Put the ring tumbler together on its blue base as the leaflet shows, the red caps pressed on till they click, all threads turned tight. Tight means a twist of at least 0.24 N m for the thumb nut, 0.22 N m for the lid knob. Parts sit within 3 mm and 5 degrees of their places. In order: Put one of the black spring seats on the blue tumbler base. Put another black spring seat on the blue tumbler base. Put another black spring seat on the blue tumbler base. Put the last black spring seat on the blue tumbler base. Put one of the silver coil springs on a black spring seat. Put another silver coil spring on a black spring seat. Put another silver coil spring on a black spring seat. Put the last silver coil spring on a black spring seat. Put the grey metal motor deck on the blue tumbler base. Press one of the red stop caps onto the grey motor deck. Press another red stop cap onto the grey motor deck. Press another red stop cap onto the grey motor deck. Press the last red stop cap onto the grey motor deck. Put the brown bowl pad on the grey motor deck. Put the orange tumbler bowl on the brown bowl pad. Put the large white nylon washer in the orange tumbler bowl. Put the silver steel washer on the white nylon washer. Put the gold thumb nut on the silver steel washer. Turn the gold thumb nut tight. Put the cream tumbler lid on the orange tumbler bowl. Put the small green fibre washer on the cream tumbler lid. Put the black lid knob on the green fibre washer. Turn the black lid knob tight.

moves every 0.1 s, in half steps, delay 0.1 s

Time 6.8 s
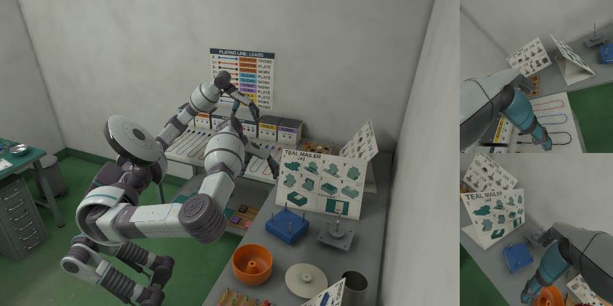C531 R525695545500600500599500488119t521486652i530630654m506630655e475661437 L515692683500600499401500512119t521514652i530370654m506370654e411714711

hold
R500496500 L500496500
R500488500e509514504 L500490500e500490500
R497478501e515518507 L497478501e498480499
R499468502e516512508 L497468501e496468500
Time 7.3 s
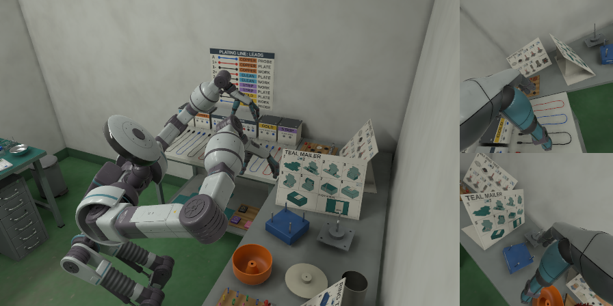C531 R525693545500600500599500488119t521486652i530630654m506630655e476663438 L515690683500600499401500512119t521514652i530370654m506370654e410712711

R500458500e511496509 L498458499e494456501
R498450499e508490510 L500450500e492446502
R498448499e507488512 L500446500e492440502
R500454500e505484510 L500452500e492448502
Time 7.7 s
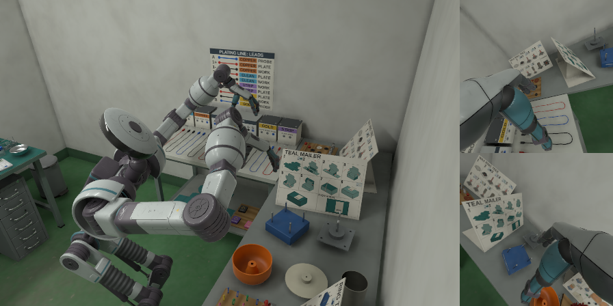C531 R525683545500600500599500488119t521486652i530630654m506630655e478662440 L515680683500600500401500512119t521514652i530370654m506370654e409701711

R500458500498500499500e503480509 L500456500e492454502
R499460502e503478507 L500460500499500497500e492458502
R499458502e501476506 L500458500e492454502
R500458500e500474504 L500460500e493456500
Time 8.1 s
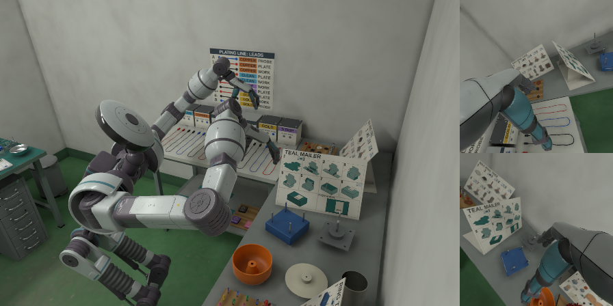C531 R524674545501600499599499488119t521486652i530630654m506630655e479657442 L515671683501600499401501512119t521514652i530370654m506370654e407691712

R500458500e501474506 L500456500e494450501
R500454500e500472504 L500454500e493448500
R500450500e498468506 L500450500e492444502
R500456500e498470506 L497458501e492450502
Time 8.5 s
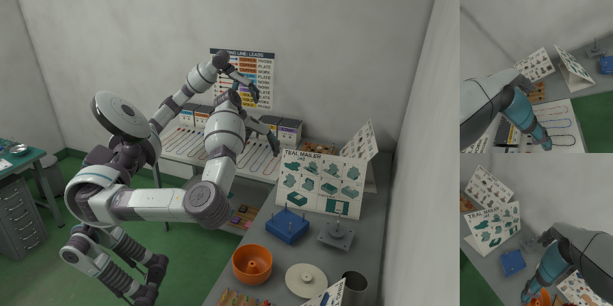C531 R524665545501600499599499488119t521486652i530630654m506630655e479651443 L515662683501600499401501512119t521514652i530370654m506370654e406680712

R500460500501500498500e498474503 L497460501e492454502
R499460502e498472503 L500462500e493454500
R500454500e496466507 L500452500e491444503
R500450500e496464509 L500450500e487438501
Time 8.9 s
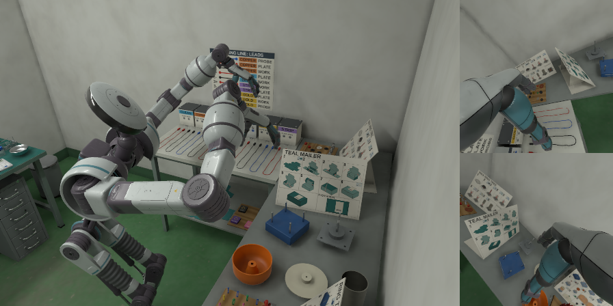C531 R524656546501600500599499488119t521486652i530630654m506630655e478645444 L515653683501600499401501512119t521514652i530370654m506370654e404669712

R498452499e495464508 L498452499e487440501
R497452501e493462507 L498452499e484438502
R500450500e492462509 L500448500e480430501
R500450500e492462509 L499448502e476422504
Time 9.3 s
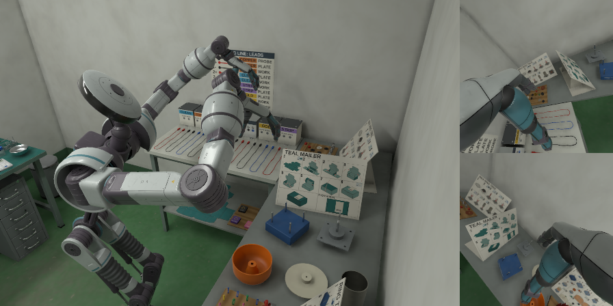C531 R524645546501600500599499488119t521486652i530630654m506630655e477638445 L514642683502600499401502512119t521513652i530370654m506370654e400655712

R498456499e490468508 L503460499500500500500e477426502
R500460500e489472510 L503462499e473422502
R503462499e486472510 L503460499e470418502
R503472499e483476508 L502470501500500500500e468418501
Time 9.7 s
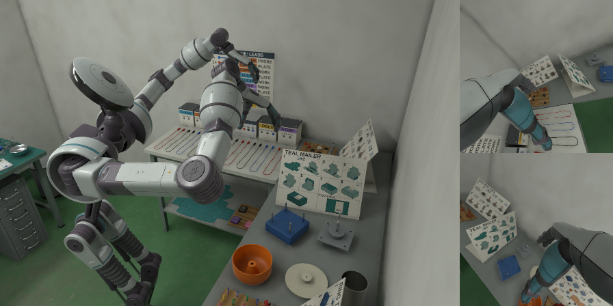C531 R524636545501600500599499488119t521486652i530630654m506630655e474631447 L515633683501600499401501512119t521514652i530370654m506370654e395638713

R502486501499500502500e487492509 L503486499e476434501
R504498500e498512511 L503496499499500502500
R504508500e505522508 L506506499
L506504502
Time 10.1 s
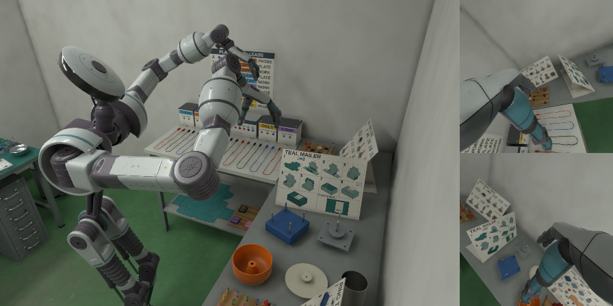C531 R525636545500600499599500488119t521486652i530630654m506630655e473633449 L515633683499600499401499512119t521514652i530370654m506370654e391628712

R502492501
R498494499500500500500
R496496500
R497486498e498486496
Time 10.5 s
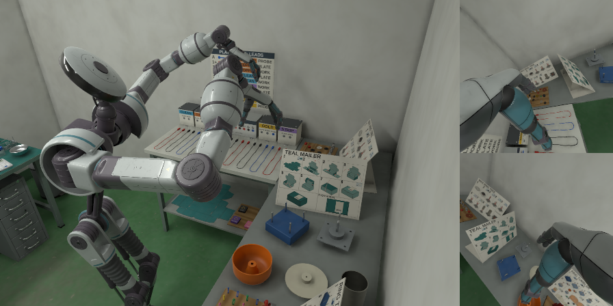C531 R525636545500600499599500488119t521486652i530630654m506630655e473633449 L515632683500600499401500512119t521514652i530370654m506370654e391628713

R496470495e490460489
R489460481e477438469
R474462459e461428442
R457478434e445430415
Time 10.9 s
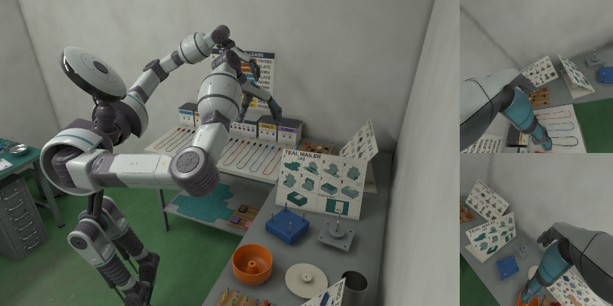C531 R523630542500600499599500488119t521486652i530630654m506630655e469622443 L516632683500600499401500512119t521514652i530370654m506370654e391628713

R445490415e426428393
R440498404e413434387
R441502403e416462394
R442502406e426494405
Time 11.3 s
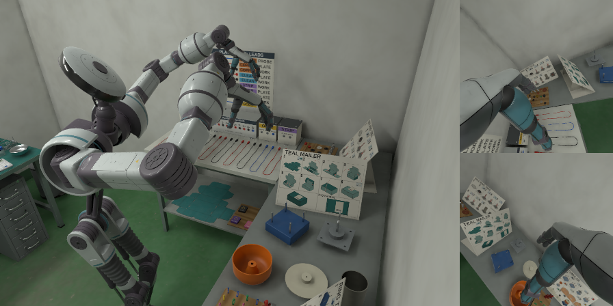C531 R511629523501600499599499488119t521486652i530630654m506630655e453610422 L515632683500600499401500512119t521514652i530370654m506370654e391629713

R442504406e430514410
R441502407
R442504406
R440502404
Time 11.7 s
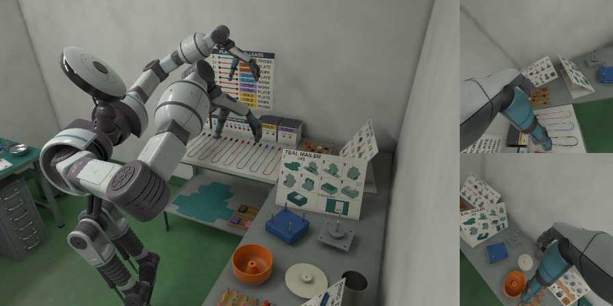C531 R499630505501600500599499488119t521486652i530630654m506630655e439614404 L515632683500600499401500512119t521514652i530370654m506370654e391629713

R440504404
R440504404e407524426
R442502406e403520433
R442502406
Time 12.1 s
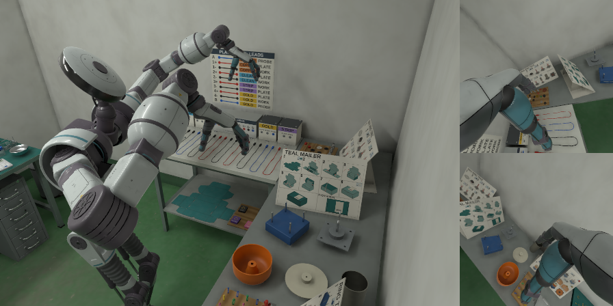C531 R487631485501600500599499488119t521486652i530630654m506630655e420619389 L515632683500600499401501512119t521514652i530370654m506370654e391629713

R441504407
R442504406
R442502406
R440504404500500500500
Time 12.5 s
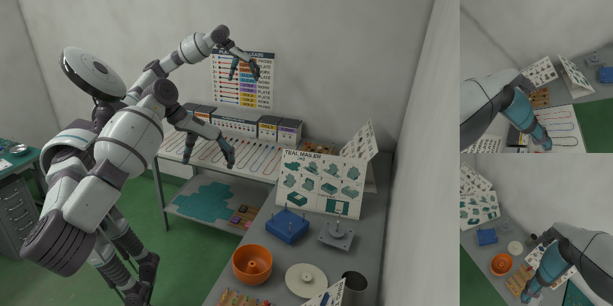C531 R475632466500600500599500488119t521486652i530630654m506630655e398627377 L515632683500600499401500512119t521514652i530370654m506370654e391629713

R440502404e375530465
R439504406
R441504407
R442504406
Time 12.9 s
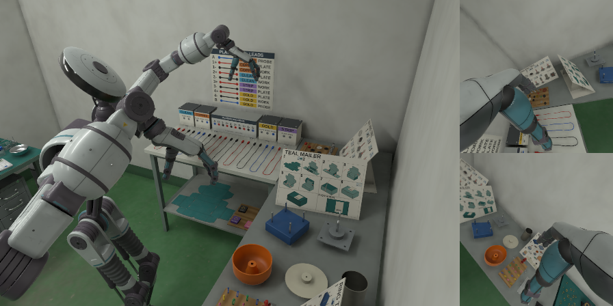C531 R463633447501600500599499489119t521486652i530630654m506630655e372634371 L515632683500600499401500512119t521514652i530370654m506370654e391629713

R442504406
R442504406
R442504406
R442504406
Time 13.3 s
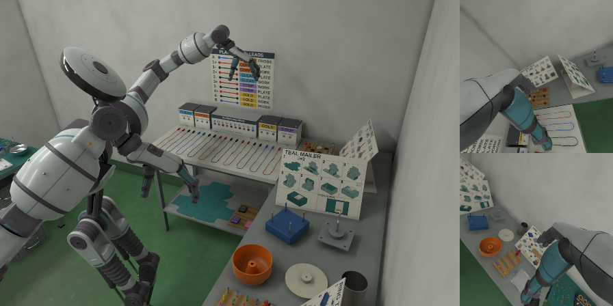C531 R451634427501600500599499489119t521486652i530630654m506630655e348641371 L515632683500600499401500512119t521514652i530370654m506370654e391629713

R441504407
R441504407
R442504406e414530523
R442504408e423530524
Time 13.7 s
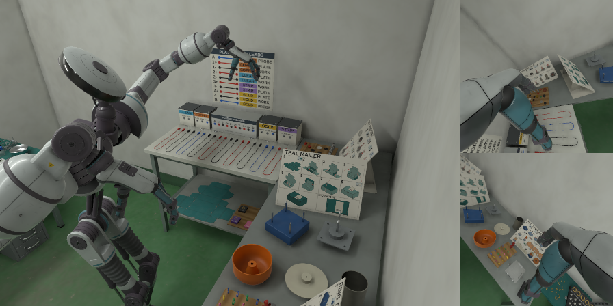C531 R439635408500600500599500489119t521486652i530630654m506630655e327646375 L515632683500600499401500512119t521514652i530370654m506370654e391629713

R446504413e433526523
R453504425e444520521
R462504437e459518516
R473502457
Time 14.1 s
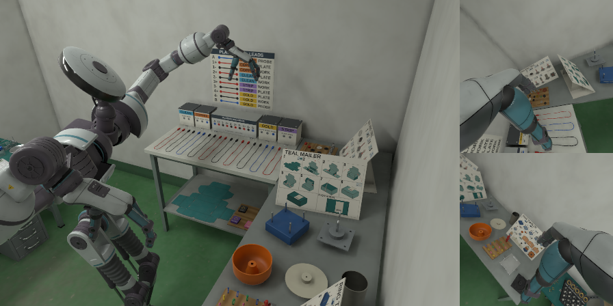C531 R429636392501600500599499489119t521486652i530630654m506630655e315651380 L515632683500600499401500512119t521514652i530370654m506370654e391628713

R488500478
hold
hold
hold
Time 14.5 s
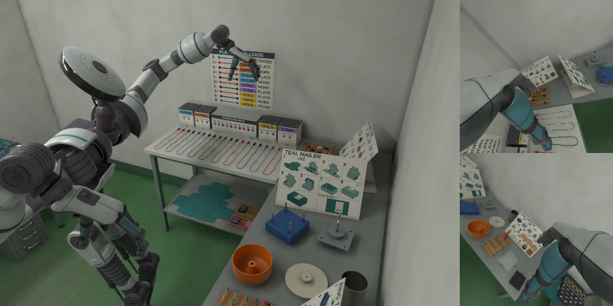C531 R427636389500600500599500489119t521486652i530630654m506630655e313652380 L515632683500600499401500512119t521514652i530370654m506370654e391628713

hold
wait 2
L500502500
L501504498
L501508498
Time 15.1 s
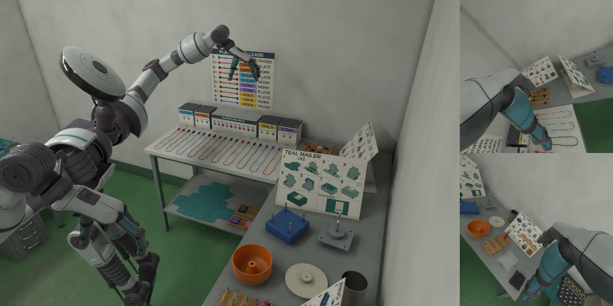C531 R427636390500600500599500489119t521486652i530630654m506630655e313652380 L515632683500600499401500512119t521514652i530370654m506370654e391628713

L501508498
L501512498e497504501
L501514498e497504501
L500516496e497504501
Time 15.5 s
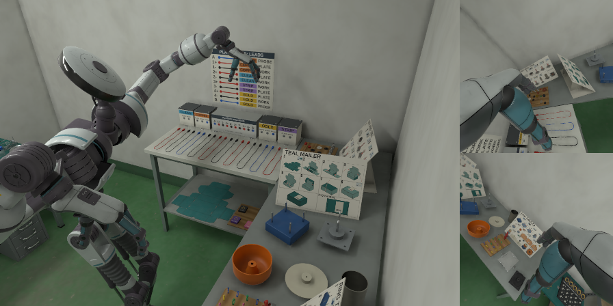C531 R427636390500600500599500489119t521486652i530630654m506630655e314652380 L515634683500600499401500512119t521514652i530370654m506370654e391630713

L502518494497502501500e499512502
L503518495e499512502
L504522493e502512501
L505526492497500501500e502514501
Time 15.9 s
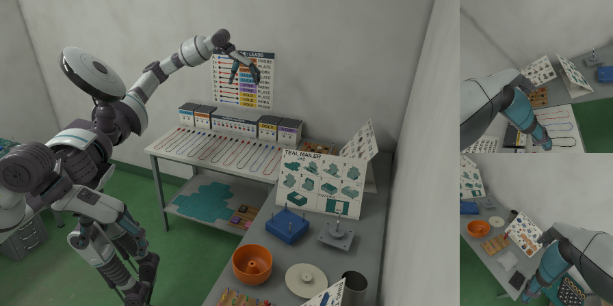C531 R427636390500600500599500489119t521486652i530630654m506630655e314652380 L516638681500600498401500512119t521514652i530370654m506370654e391632713

L505524489e502514501
L503526488497502501500e502514501
L505528484e504516500
Re494496501 L506528483498504499500e504518500
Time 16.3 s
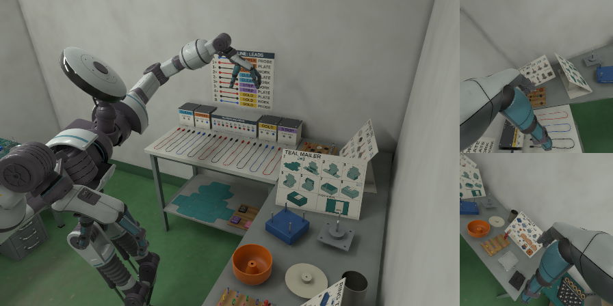C531 R427636390500600500599500489119t521486652i530630654m506630655e314652380 L517643679499600496401500513119t521514652i530370654m506370654e391635713

L509532479497504501500e509522501
L510526478498504499500e507514500
L509534475497504501500e509516501
L509536470497504501500e512518500
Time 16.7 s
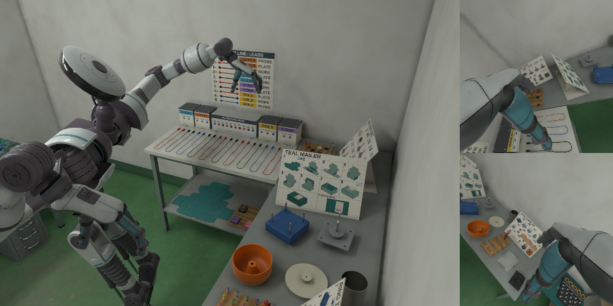C531 R427636390500600500599500488119t521486652i530630654m506630655e313651380 L518648675500600495401501515119t521514652i530370654m506370654e392637713

L511524469498506499500e510514499
L510532466499506502500e513518499
L509532463497506501500
L510528462498506499500
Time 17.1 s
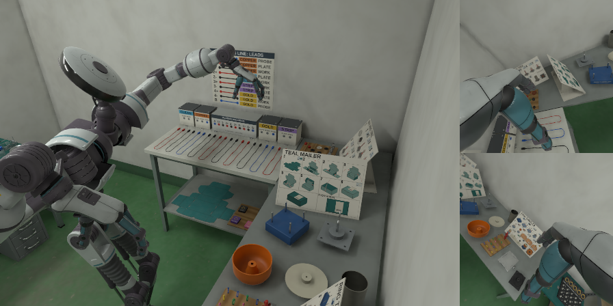C531 R427636390500600500599500488119t521486652i530630654m506630655e313651380 L520656668499600494402500519119t521514652i530370654m506370654e396642713

L510530459498506499500e517516499
Re499502502 L510526459500506500500e517508496
L511522457500508500500e517504499
L509522453500508500500e521504497
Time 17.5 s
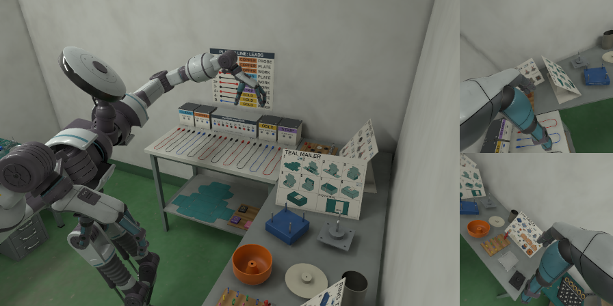C531 R427636390500600500599500489119t521486652i530630654m506630655e313651380 L522661660499600493403501523119t521514652i530370654m506370654e399644712

L510530447500510500500e524506496
L510524452500508500500e519504496
R500498500 L508518455500508500500e519502496
L505518456500508500500e519500496
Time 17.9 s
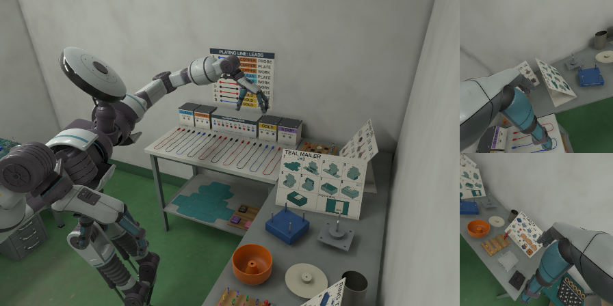C531 R427636390500600500599500489119t521486652i530630654m506630655e313651380 L524666650498600494404500529119t521514652i530370654m506370654e404645711

L505518458501508498500e517498496
L504512460501506498500e514496497
L504514460501506498500e518496495
L503514462501508498500e518496495
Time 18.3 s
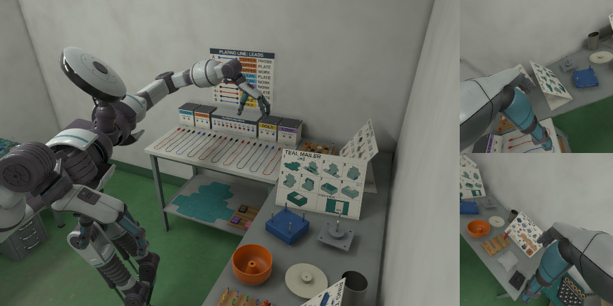C531 R427636390500600500599500488119t521486652i530630654m506630655e313651380 L525669642499600495406501534119t521514652i530370654m506370654e407645710

L502512463503508499500e518494495
L500510467503506499500e515492495
L499508468501506498500e512490496
L500510471501506498500e512492496
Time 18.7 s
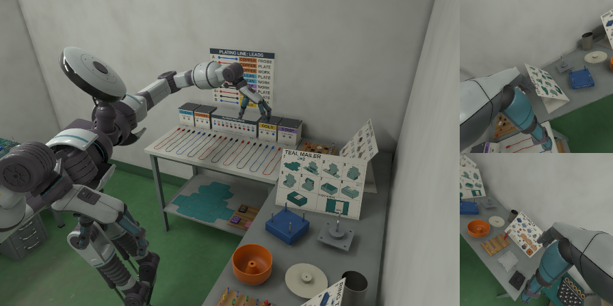C531 R427636390500600500599500488119t521486652i530630654m506630655e313651380 L526671635499600497408500539119t521514652i530370654m506370654e410643709

L500508474503506499500e512492496
L501506477e512492496
L500504478501504498500e510488495
L497508482502504501500
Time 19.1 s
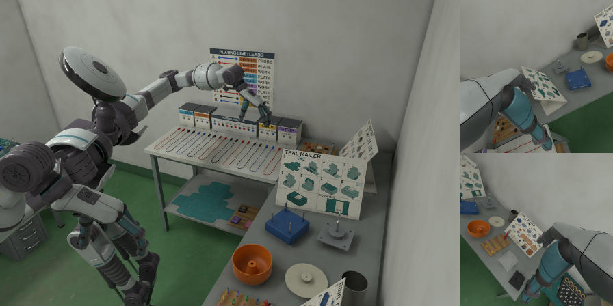C531 R427636390500600500599500488119t521486652i530630654m506630655e313652380 L526673629500600498409500542119t521514652i530370654m506370654e413641708

L498502484503504499500
L499506487
L500504488501502498500e503492499
L499502490
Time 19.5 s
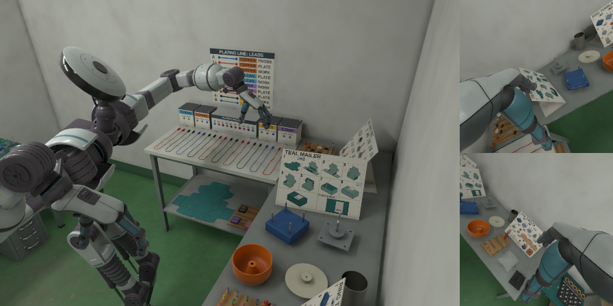C531 R427636390500600500599500489119t521486652i530630654m506630655e313651380 L526674626500600500410500544119t521514652i530370654m506370654e414640708

L500500493500502500500
hold
L498502499
hold
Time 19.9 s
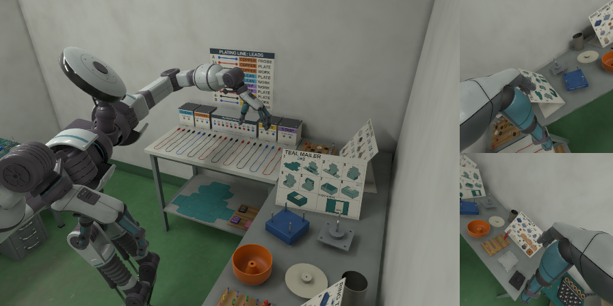C531 R427636390500600500599500488119t521486652i530630654m506630655e313652380 L526674625500600500411500545119t521514652i530370654m506370654e415640708

L500500500
hold
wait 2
B503503500
B506507500
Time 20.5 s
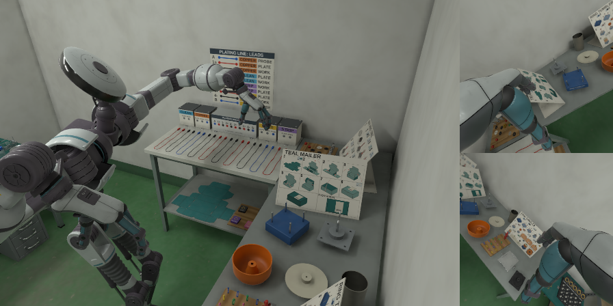C531 R427636390500600500599500489119t521486652i530630654m506630655e314652381 L526674625500600500411500545119t521514652i530370654m506370654e415640708

B511513500
B515517500
B519522500
B522526501
